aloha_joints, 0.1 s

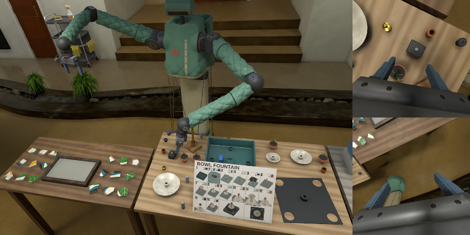R joints -23 119 23 100 115 -83 20, 701 -578 541, 0 0 -100, 0 -100 0, 110. L joints 82 46 -106 100 -96 53 -16, 779 183 102, 10 -26 -96, -95 -32 -1, 77. Torso joints 812. Base. Camera 1815 702 1263, -71 -34 -62, -37 92 -9
[1.425, 0.804, -1.858, 1.748, -1.680, 0.925, -0.287, 0.70, -0.401, 2.070, 0.403, 1.739, 2.013, -1.450, 0.341, 1.00, 0.812, 0.000, 0.000, 0.000]

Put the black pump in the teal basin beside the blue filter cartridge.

[1.413, 0.747, -1.869, 1.695, -1.621, 0.937, -0.508, 0.70, -0.399, 2.069, 0.403, 1.740, 2.013, -1.451, 0.341, 1.00, 0.811, 0.000, 0.000, 0.000]
